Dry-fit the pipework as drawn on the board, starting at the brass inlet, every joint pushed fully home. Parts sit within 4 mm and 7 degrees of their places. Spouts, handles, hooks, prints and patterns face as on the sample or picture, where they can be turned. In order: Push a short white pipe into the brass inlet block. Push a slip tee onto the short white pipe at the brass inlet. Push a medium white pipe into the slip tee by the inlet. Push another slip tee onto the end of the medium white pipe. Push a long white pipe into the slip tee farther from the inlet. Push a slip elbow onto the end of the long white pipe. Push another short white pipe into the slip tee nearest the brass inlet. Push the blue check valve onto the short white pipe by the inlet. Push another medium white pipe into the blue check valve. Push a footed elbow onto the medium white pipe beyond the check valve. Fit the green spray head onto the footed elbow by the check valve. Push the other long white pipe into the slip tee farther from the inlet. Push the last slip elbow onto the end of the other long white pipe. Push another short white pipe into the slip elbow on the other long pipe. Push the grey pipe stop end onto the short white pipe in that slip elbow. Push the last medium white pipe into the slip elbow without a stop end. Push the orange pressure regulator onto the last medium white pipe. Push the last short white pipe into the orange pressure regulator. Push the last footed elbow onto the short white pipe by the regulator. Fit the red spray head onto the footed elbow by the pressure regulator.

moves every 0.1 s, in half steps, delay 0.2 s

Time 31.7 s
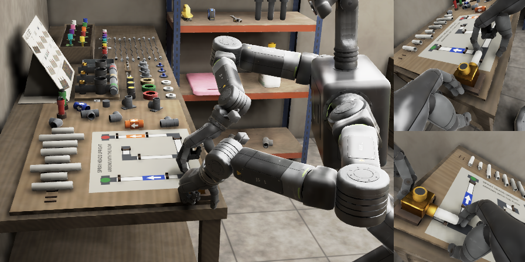C523 R505673586501598480401499490042t515518624i522574625m506575625r491540566l478539560e527611677 L508673545519594527582500443039t515482624i522430624m506425625r490460566l479461560e581625471

R509500503i510503501 L507502503i509475500
R507498515e506494524 L507502494i509475500
R505498521i507503500 L504500489i508477499
R502496518i504502500 L501498492i505481499
R499496515i501501500 L499496497i504486499
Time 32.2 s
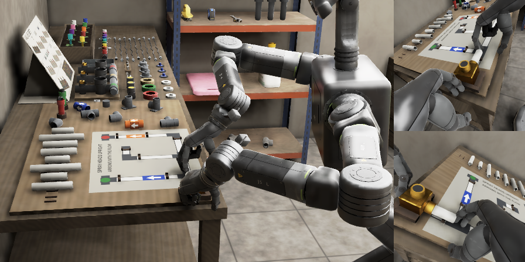C523 R505673588502598479401500487042t515518624i528575626m506575625r491540566l478539560e528611680 L509674543519594527581500442043t515482624i526423625m506425625r490460566l479461560e582625470

Ri498500500 Li502491499
Ri494499500 Li501494500
Ri493498499 Li499496500
Li499498500
Ri497499500 Li498499500
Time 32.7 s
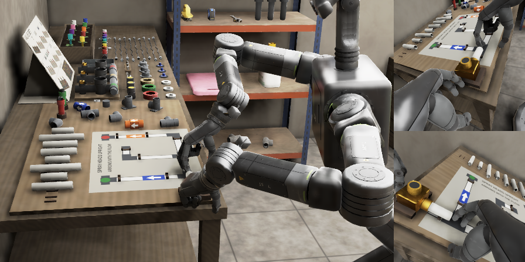C523 R505673591503598479401500485043t515518624i530577626m506575625r491540566l478539560e529610683 L509674541520594527581500441047t515482624i529415626m506425625r490460566l479461560e583624470

Li497501500
Li497502500
R502496501t500495501i500505500m501505501 Li498504500
R504488501t500489501i500511500m501511501 Li499507500
R502476505500502500500t500485500i500516500m500516500 Li499507499
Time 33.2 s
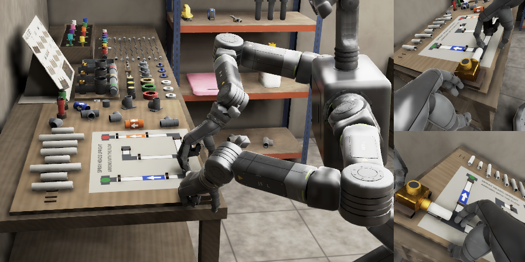C523 R505673591503598479401500485042t515518624i524575626m506575625r491540566l478539560e529610683 L509674542520594527581500441046t515482624i525416626m506425625r490460566l479461560e582624470

R499458515502506501500t500487500i500513500m500513500
R493450530502514501500
R488456555504524501500m500503500e514466525
R482470577504534500500e518468532
R481484587504538500500
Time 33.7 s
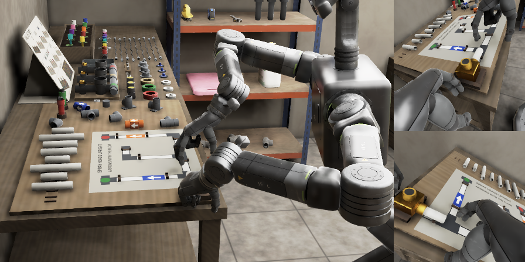C523 R504666594502598480401500490076t515502625i524592626m506592626r491540566l478539560e530606685 L509674542520594528581500441042t515482624i523425625m506425625r490460566l479461560e582624470

R478490588506540500500
R477496590507542498500
R477496590507542498500
R477498590507542498500e517490530
R477498590505542498500e517490528
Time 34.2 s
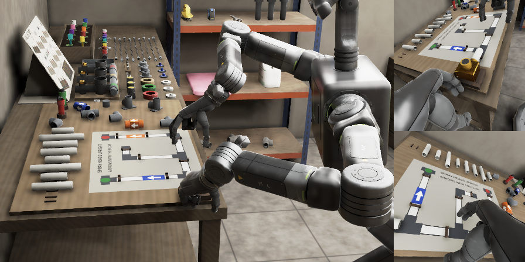C523 R498662615496599485403500523078t515500625i524593626m506593626r491540566l478539560e535602695 L509674542520594527581500441042t515482624i523425625m506425625r490460566l479461560e582625470

R477498590505542498500e516492525
R477498590506542496500
R477498590506542496500
R475498589505540498500
R477500590506540496500
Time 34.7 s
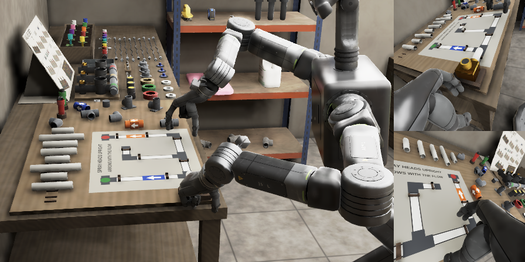C523 R492662638494599491418500558078t515500625i524593626m506593626r491540566l478539560e539600703 L509674542520594527581500441042t515482624i523425625m506425625r490460566l479461560e582625470

R477498590506542496500e511502517
R477498590504542495500e510502514
R478500588504540495500e510502514
R478506588504540495500e507504511
R479508580503536497500
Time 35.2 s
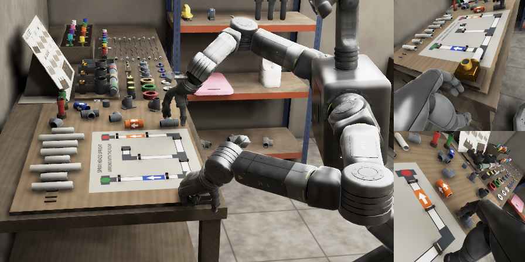C523 R486661661496600497445500583078t515500625i524593626m506593626r491540566l478539560e543601708 L508674542520594527581500441042t515482624i523425625m506425625r490460566l479461560e582624470

R484514567501530496500
R489516552501522498500
R495514530501514498500
R498510512
hold
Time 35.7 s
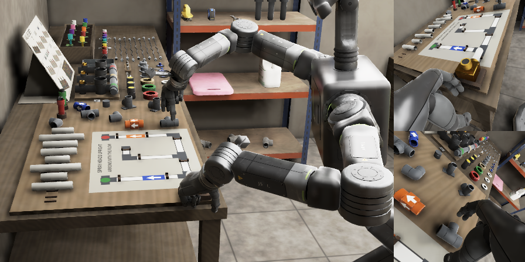C523 R481665680500600500472500596078t515500625i524593626m506593626r491540566l478539560e544604711 L508674542520594527581500441042t515482624i523425625m506425625r490460566l479461560e582625470

R502500501
hold
hold
R502506501t500503500i500497500m500496500
R502516501499502502500t500509500i500491500m500490500
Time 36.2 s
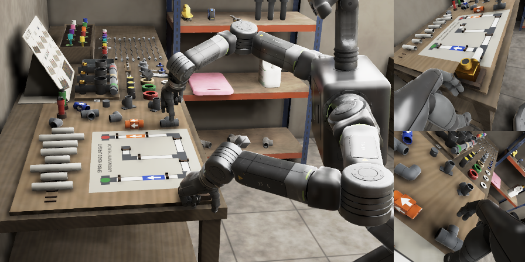C523 R480666681500600500474500597078t515500625i524593626m506593626r491540566l478539560e543605711 L509674542520594527581500441042t515482624i523425625m506425625r490460566l479461560e582625470

R502526501t500511500i500489500m500488500
R502526501t500510500i500490500m500488500
R504522501t500510500i500489500m500488500
R504514501t500509500i500489500m500494500
Rt500509500i500494500m500494500
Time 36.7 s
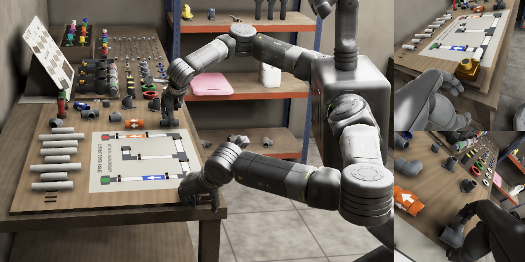C523 R480672681500600500475500597053t515512625i524581626m506579626r491540566l478539560e543607711 L508674542520594527581500441042t515482624i523425625m506425625r490460566l479461560e582625470

R502502501t500503500i500496500
Rt502519495i499489497m500489496r499500499l501500499
Rt504540485i497478493m499479491r500500497l501500497
Rt506548479i497474491m499476489
Rt505543483i498478493m498480492r500500497l501500497
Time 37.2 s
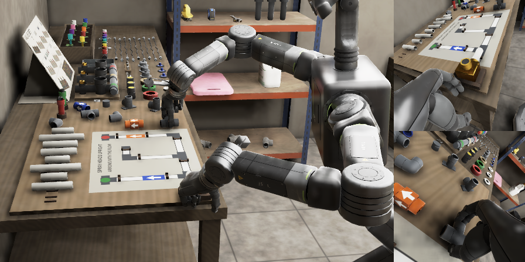C523 R480673681500600500475500597038t515519624i524572625m507572625r490540565l479539559e543608711 L509674542520594527581500441042t515482624i523425625m506425625r490460566l479461560e582625470

Rt504540485i500481495m498478493r500500497l501500497
R501498503t503533489i500484496m498482494
R501492503t502525493i501488498m499485496r500500497l500500498
R502484501t501517496i501492498m498489497r500500497l500500498
R504470489500494500500t500512498i501495499m498491498l500500498
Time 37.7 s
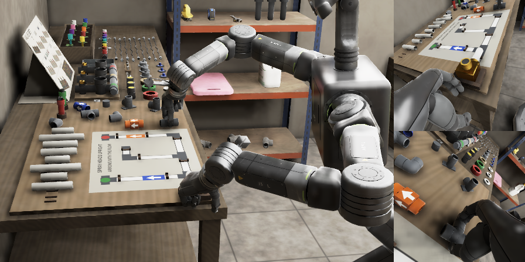C523 R480673681500600500475500597035t515521624i522569625m507572625r491540561l480539555e543608711 L509674542520594527581500441042t515482624i523425625m506425625r490460566l479461560e582625470

R508460473502486501500t499508499i501497500m498493498r499501498l500501498e502474494
R513464449502476501500t499507499i502499500m499494498e498474489
R515476431500466500500t499505499i502501500m499495498e492482482
R515488420500462500500m499495499r500502500l500501500e489486479
R514492416500460500500t499509498i501500500m499492498
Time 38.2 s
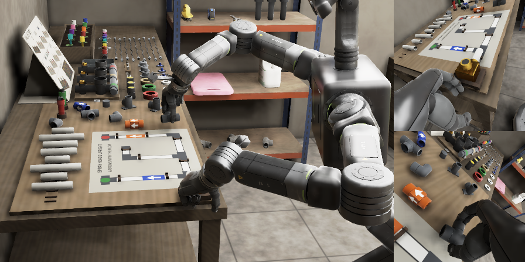C523 R482666674499600501463499593038t515518624i523568625m507573626r490541557l479540552e543604709 L509674542520594527581500441042t515482624i523425625m506425625r490460566l479461560e582624470

R517496415500458500500t500516497i500497500m499489497
R517496415498458499500t501525494i500493498m499485495
R517498415498458499500t501528493i499491498m499483494r500500499
R516500416500460500500t501527493m499482494r500501499l500501499e484492468
R517498415500460500500t501525494m499483495e482490461
